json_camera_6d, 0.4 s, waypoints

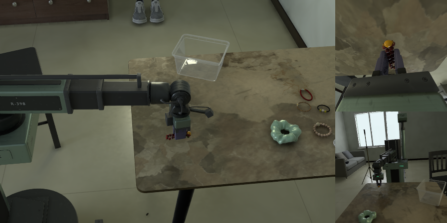R 41 76 1538, 0 74 67, 21 65 -73, 18. Base. Camera 1144, 0 -74 -67
{"arm": {"position": [0.041, 0.076, 1.538], "rotation": [0.977, -0.144, 0.155, 0.211, 0.652, -0.728], "gripper": 0.018}, "base": [0.000, 0.000, 0.000]}

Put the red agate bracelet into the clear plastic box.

{"arm": {"position": [0.041, -0.002, 1.468], "rotation": [0.978, -0.144, 0.154, 0.211, 0.652, -0.728], "gripper": 0.013}, "base": [0.000, 0.000, 0.000]}
